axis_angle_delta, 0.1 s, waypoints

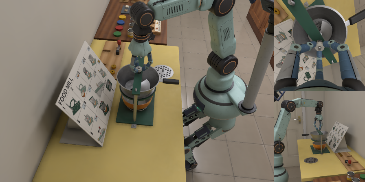R 450 67 242, 0 -1 -100, -15 99 -1, 21, tips 0 -18 146, 16 10 146, -16 9 146. Base. Camera 682 814 882, -21 -67 -71, -97 26 4

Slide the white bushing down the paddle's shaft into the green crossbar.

position: 0.0 -0.1 -0.6; rotation: 0.58 -0.81 -0.03 0.8; gripper: 0.7; thumb: 0.0 1.2 -0.6; index: -1.5 -0.7 -0.7; middle: 1.7 -0.9 -0.9
base: 0.0 0.0 0.0
